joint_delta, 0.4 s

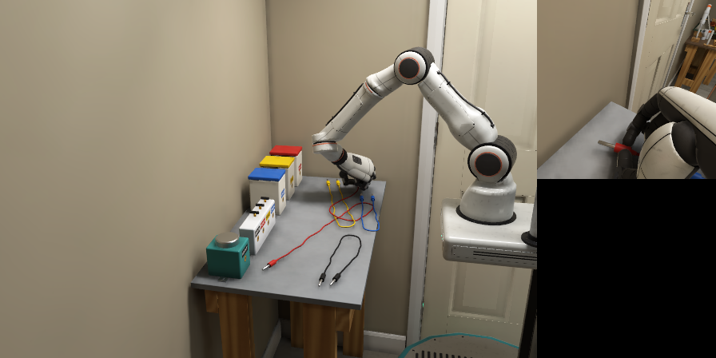R joints 17 38 101 -66 85 159, 488 -324 867, 11 -46 -88, -97 -23 0, 0, tips 25 52 154, 27 80 156, 9 65 89, -14 61 79, -31 59 72. Torso joints 525. Base. Camera 283 1539 1624, 27 -89 -36, -96 -27 -4

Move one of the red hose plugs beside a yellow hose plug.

R506523489494488517500t500510496i501490495m500500500r500500500l501500500 B500500500
